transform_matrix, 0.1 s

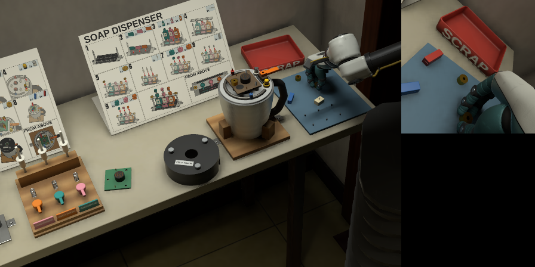R 270 -550 823, -1 1 -100, 59 -81 -1, 8, tips 14 35 124, 24 55 125, 5 61 125, -10 43 56, -22 42 50. Base. Camera 206 1011 2150, 19 -69 -70, -98 -20 -7
matrix: 0.807 0.591 -0.011 0.270 0.591 -0.807 0.008 -0.550 -0.004 -0.013 -1.000 0.823; gripper: 0.008; thumb: 0.014 0.035 0.124; index: 0.024 0.055 0.125; middle: 0.005 0.061 0.125; ring: -0.010 0.043 0.056; little: -0.022 0.042 0.050
base: 0.000 0.000 0.000

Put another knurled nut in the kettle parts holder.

matrix: 0.808 0.590 -0.012 0.269 0.590 -0.808 0.008 -0.550 -0.005 -0.014 -1.000 0.823; gripper: 0.014; thumb: 0.014 0.031 0.124; index: 0.024 0.059 0.125; middle: 0.005 0.065 0.125; ring: -0.010 0.043 0.055; little: -0.021 0.042 0.051
